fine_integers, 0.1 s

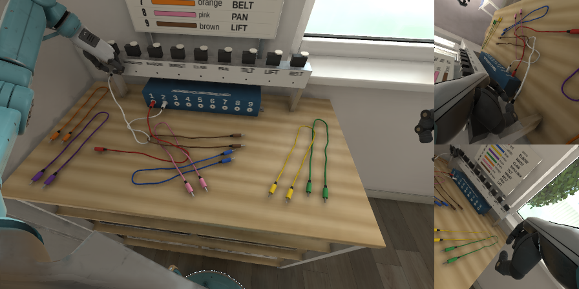R 470 -220 209, 21 9 -97, 83 51 22, 10, tips 18 29 107, 18 64 108, 6 43 74. L 562 551 121, 29 23 -93, -19 96 18, 3, tips 21 -34 106, 18 -59 108, 7 -45 63. Base. Camera 182 28 450, 56 23 -79, 38 -92 0
47007,-21953,20895,14733,26039,2711,962,1751,2919,10658,1784,6421,10754,611,4342,7415,56205,55065,12106,-2306,28001,3009,302,2051,-3395,10604,1830,-5908,10831,676,-4486,6268,0,0,0

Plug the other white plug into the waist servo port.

48825,-17106,18383,15597,25375,1619,962,1756,2898,10669,1774,6433,10759,604,4417,7432,53072,52938,14306,-2920,27981,3111,1023,1851,-2995,10704,1730,-6508,10831,676,-4386,6868,0,0,0
